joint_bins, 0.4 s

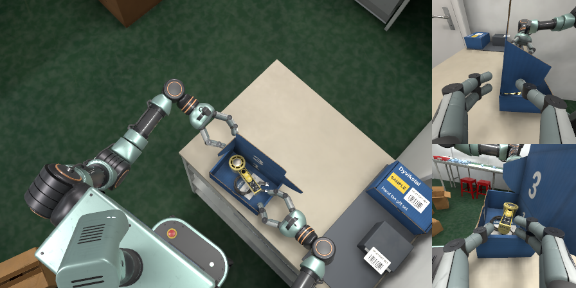R joints -6 22 90 95 -78 -16, 417 -147 914, 17 94 -31, 97 -11 20, 35, tips 0 -26 145, 12 25 146, -12 26 147. L joints 16 7 76 79 -93 -1, 499 71 958, -1 -95 -32, -100 2 -3, 40, tips 0 29 146, 12 -28 147, -12 -28 146. Torso joints 801. Base. Camera 157 -134 2234, 23 17 -96, 60 -80 0

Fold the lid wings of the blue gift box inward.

128 128 128 128 128 128 74 128 128 128 128 128 128 128 127 127 127 110 136 110 130 82 81 128 128 128 128 128 128 128 128 128 128 128 128 128
